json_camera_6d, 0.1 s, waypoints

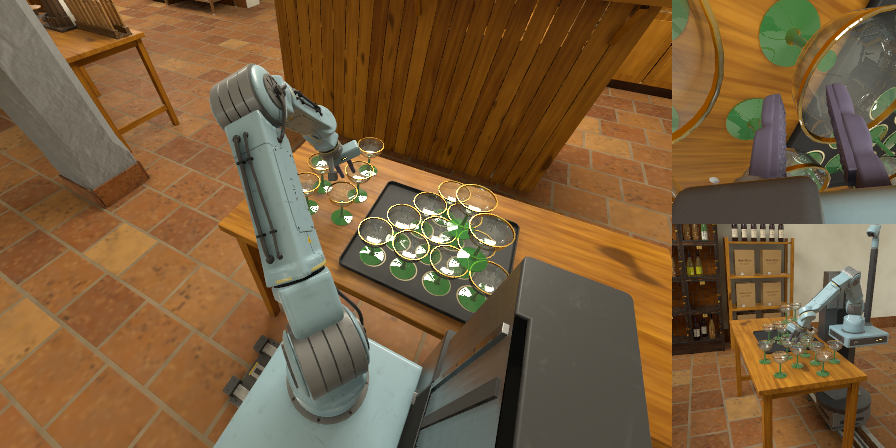R 23 -162 919, 38 54 75, 90 -39 -18, 26. Base. Camera 706, 0 -64 -76
{"arm": {"position": [0.023, -0.162, 0.919], "rotation": [-0.198, -0.748, 0.633, 0.904, -0.389, -0.176], "gripper": 0.026}, "base": [0.000, 0.000, 0.000]}

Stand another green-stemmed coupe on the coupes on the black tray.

{"arm": {"position": [0.033, -0.153, 0.932], "rotation": [-0.198, -0.751, 0.630, 0.905, -0.386, -0.177], "gripper": 0.026}, "base": [0.000, 0.000, 0.000]}
